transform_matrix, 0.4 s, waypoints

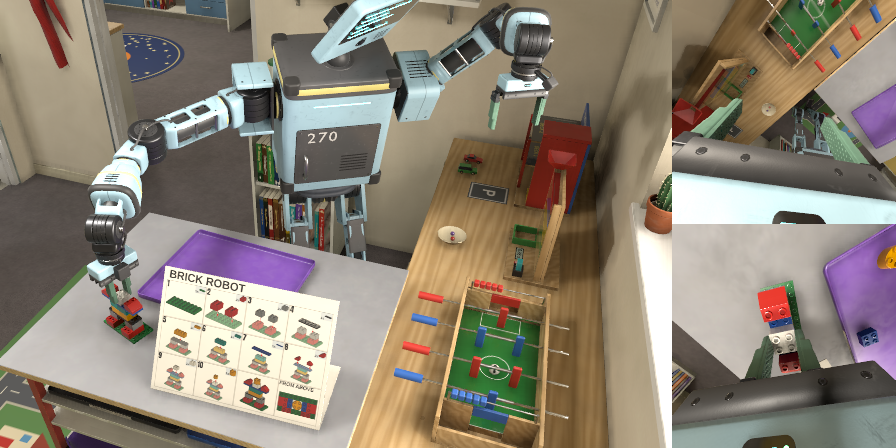R 459 -661 116, 0 0 -100, -62 78 0, 30. L 473 354 512, 0 0 -100, 0 -100 0, 110. Base. Camera 1686 -427 1175, -78 21 -59, 24 97 3
right matrix: -0.783 -0.622 0.000 0.459 -0.622 0.783 -0.003 -0.661 0.002 -0.002 -1.000 0.116; gripper: 0.030
left matrix: 1.000 0.000 0.001 0.473 0.000 -1.000 -0.001 0.354 0.001 0.001 -1.000 0.512; gripper: 0.110
base: 0.000 0.000 0.000

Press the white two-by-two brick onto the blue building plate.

right matrix: -0.779 -0.627 -0.003 0.459 -0.627 0.779 0.000 -0.661 0.002 0.002 -1.000 0.114; gripper: 0.044
left matrix: 1.000 0.000 0.002 0.474 0.000 -1.000 -0.001 0.354 0.002 0.001 -1.000 0.512
